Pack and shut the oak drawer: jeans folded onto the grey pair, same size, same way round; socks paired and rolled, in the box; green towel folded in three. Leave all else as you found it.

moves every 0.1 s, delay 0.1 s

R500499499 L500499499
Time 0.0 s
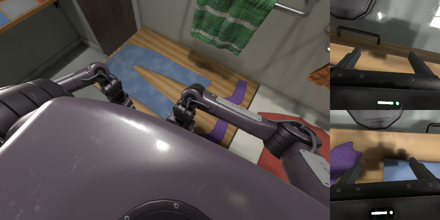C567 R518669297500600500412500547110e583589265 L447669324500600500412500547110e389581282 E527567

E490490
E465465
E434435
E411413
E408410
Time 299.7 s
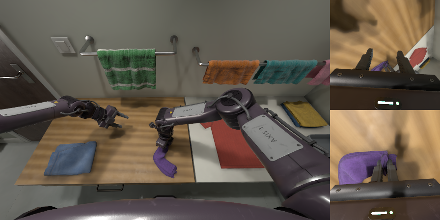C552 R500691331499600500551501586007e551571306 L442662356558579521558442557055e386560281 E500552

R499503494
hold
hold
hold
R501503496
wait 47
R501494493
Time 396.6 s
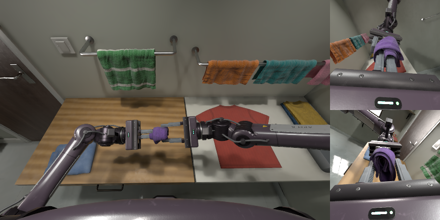C552 R497614312401514501493442581044e618557276 L496614312599486499505544410004e404613241 E500552

R501500498501499500500
R500500499502500500497
R500500499
R500500499501500500494
R500500499502500500500
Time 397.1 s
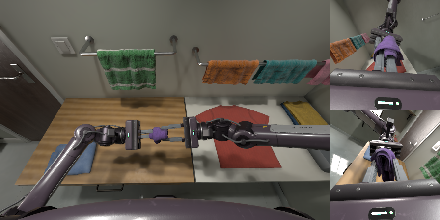C552 R497614312401514501493441580030e618557276 L496614312599486499505544410004e404613241 E500552

R500499499502500500495
R500499499
R499499500501500500500
R499499500
hold
hold
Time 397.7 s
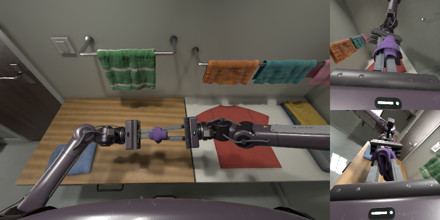C552 R498614312401514501492439579025e619557276 L496614312599486499505544410004e404613241 E500552

hold
R500499499 L500499499
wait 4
R499500498500500500497
R499501498500500500506
R500501498
hold
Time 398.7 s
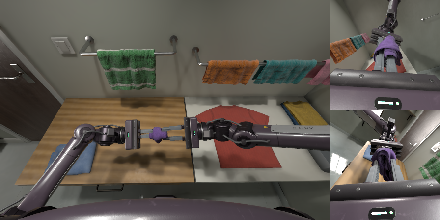C552 R498614312401514501493439579022e619557276 L496614312599486499505544410004e404613241 E500552

R500500498500500499506
R500500498
R500501497500500500506 L500499499
hold
R500501498500499500506
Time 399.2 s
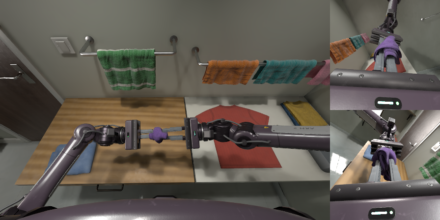C552 R498615311401514501493439579018e619557275 L496614312599486498504544410004e404612241 E500552

hold
R500500498500500499506
hold
R499500497500500500506
hold
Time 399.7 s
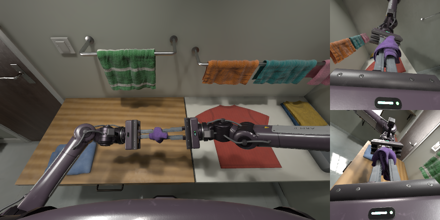C552 R498615311401514501493439579015e619557275 L496614312599486498504544410004e403612242 E500552

R500501498500499500506
hold
R499501498500500499506
hold
hold
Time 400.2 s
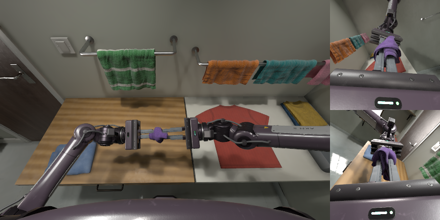C552 R498615311401514501493439579014e619557275 L496614312599486498504544410004e403612241 E500552

R500500497501499500500
hold
L500499500500499499510
R499501498 L500499500500499499508
hold
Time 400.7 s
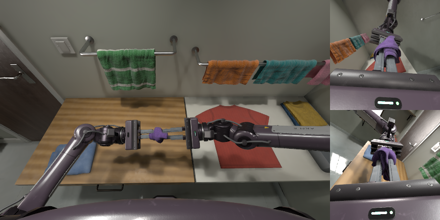C552 R498615311401514501492439579014e619557275 L496614312599486498505544410004e404613241 E500552

hold
hold
R499499499500500500506
L500499498
L498499498
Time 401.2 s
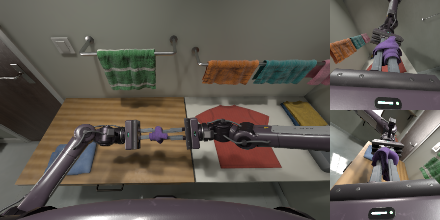C552 R498615311401514501492439579014e619557275 L495614312599486499505544410011e404613241 E500552

R499499499500500500506 L497500499
L496500499
R501500499500500500506 L495500499
R501500499 L494500499
R501500499501500500506 L493500499
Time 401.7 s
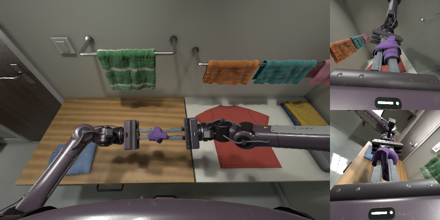C552 R498615311401514501492439579013e619557276 L494614312599486499505544410011e403612241 E500552

L492500499
R501500498500500500506 L492501500
L492501500
R500499499 L494500499
hold
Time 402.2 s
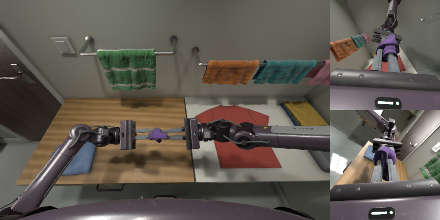C552 R498615311401514501492439579012e619557275 L490615312599486499505544410012e401611241 E500552

hold
L500499499
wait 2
L497500498
L494500498
L492500499
L492500499
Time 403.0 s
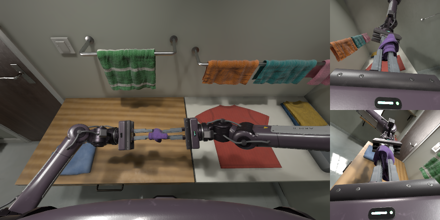C552 R498615311401514501492439579012e619557276 L488615312599486499505544410012e400610240 E500552

L491501499
L490501499
L489501499
L488501499
L487501499
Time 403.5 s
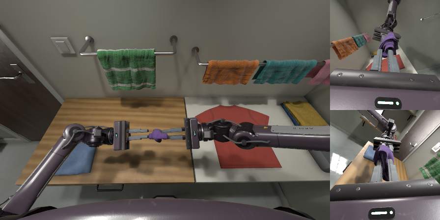C552 R498615311401514501492439579012e619557276 L483616312599486499505544410012e397608240 E500552

L486501499
L487502499
L489501499
L494500499
hold
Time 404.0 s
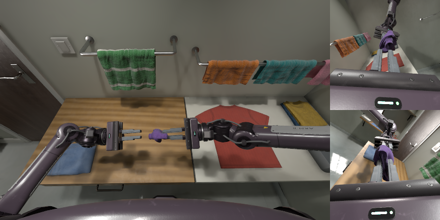C552 R498615311401514501492439579012e619557276 L476617313599486499505544410012e394606240 E500552

hold
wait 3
L501500498
hold
hold
hold
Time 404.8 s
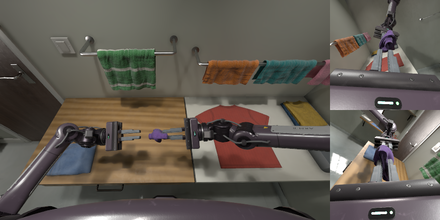C552 R498615311401514501492439579012e619557276 L476617312599486499505544410012e394606240 E500552

hold
R498504500500500499500 L497499499506500503504
R495510500501500499500 L494499500513500506507
R494512500502500499500 L492500501515501507500
R495511501 L493500500514501507510
R495510501501500498500 L494500500514500506500
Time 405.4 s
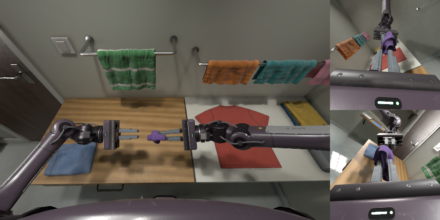C552 R496620312401515501491438578012e617560279 L473617313600496496500561421022e390601242 E500552

R495510501 L495500500515500506503
R495510500502499499500 L495500500515501507500
R496510500502499499500 L495501500514501507503
R496510501501500498500 L495501500514500506500
R496509501501500498506 L496501500515500506503
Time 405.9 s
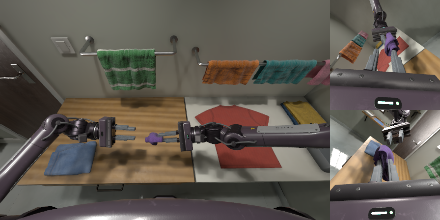C552 R493626313402518500489436576012e613562282 L470618314600509496491580441028e386596243 E500552

R496509500 L496501499515501507500
R496509500501500499500 L497501500514501507503
R496508500502500499500 L497501500514500506500
R496508501502500499500 L497502500514500506504
R497508501501500499500 L497502500514501507500
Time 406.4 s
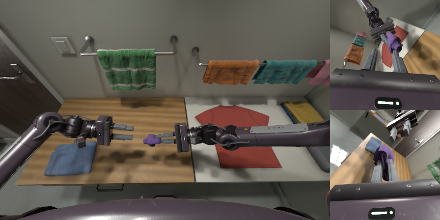C552 R491631314402520501487435575012e610565285 L468619314598521499480591465038e382592241 E500552

R497508500501499499500 L498502500515501507503
R497508500501499498500 L498502500515500506500
R497507500502500498500 L499502500514500506503
R497507500 L499501500514501507500
R497507500501500499500 L499501500515501507503
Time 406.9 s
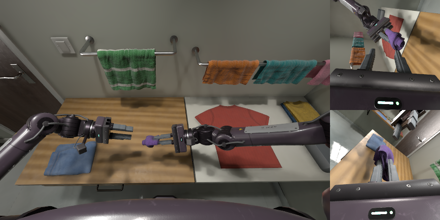C552 R489635314403523500485434573012e607567287 L467620315594533505468594491044e379588239 E500552

R497506501501500499500 L499502500515500506500
R497506500502499499500 L499503499514500506503
R498506499502499499500 L500502500514500506500
R498506500501500498500 L501502500514502506503e496492498
R498506500501500498500 L501502500512506506500
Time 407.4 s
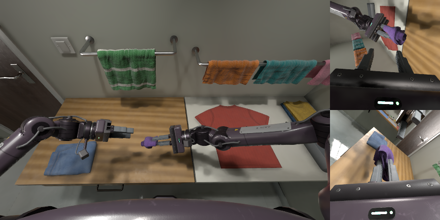C552 R487639315403525500483432572012e605568289 L467622316590541514457589517053e377584235 E500552

R498505500 L501502500509511506503
R498505500501500499500 L501503501507514506500
R498505501502500499500 L501503501507514506503
R499504500502499499500 L502503499507514506500
R499504499501499499500 L502503499507515506503
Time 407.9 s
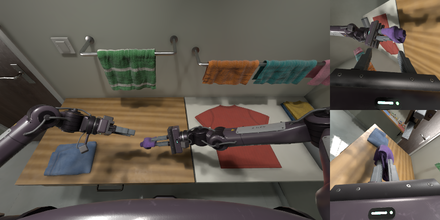C552 R485642316404527500481431570012e603570290 L467624317586551498455578543062e378583247 E500552

R499503498501500498500 L503503499507515506500e507501530
R499503499502500498500 L504504500507514506503e506496529
R499503500 L504504500507514506500e506494528
R499503500501499499500 L503504500507514506503e507493527
R500503499501499499500 L504504500507514506500e508493526
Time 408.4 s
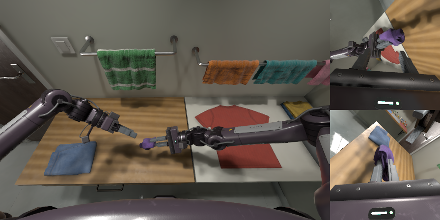C552 R484644316404530500478430568012e601570291 L468627317578560484461568563068e381581262 E500552

R500502499502500499500 L505504500507514506500e509493526
R500502499502500499500 L505505500507514506500e509492525
R499502499501500499500 L505505500508514506506e510492525
R500502500501500498500 L505506500508514506500e511491525
R500501499 L505506500507514506500e512491524
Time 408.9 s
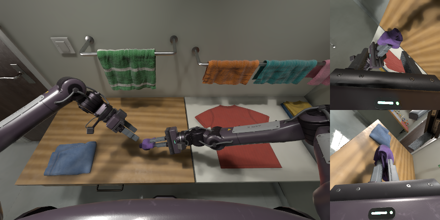C552 R484646316405532501477429567012e600570292 L471630318565571473474554580074e385576274 E500552

R500500499502499499500 L505506500507514506500e512489523
R500501499502499499500 L507505500507514506505e513488523
L507506500508514506500e514488523
R501500499501500499500 L506506500508514506503e514488521
L507506500507514506500e515487521
